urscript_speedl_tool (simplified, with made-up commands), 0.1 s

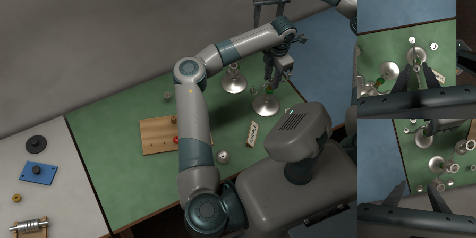R 279 1143 1174, 0 100 0, -99 0 -11, 67. L 286 1234 976, 0 100 0, 43 0 -90, 38. Base. Camera 1388, -4 83 55, 100 5 0

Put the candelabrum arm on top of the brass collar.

right: speedl(in_tool([0.000, 0.000, 0.000, 0.00, 0.00, 0.00]), a=5)
right: rq_move(121)
left: speedl(in_tool([0.000, 0.003, -0.010, 0.00, 0.00, 0.00]), a=5)
left: rq_move(179)
set_base([0.000, 0.000, 0.00])
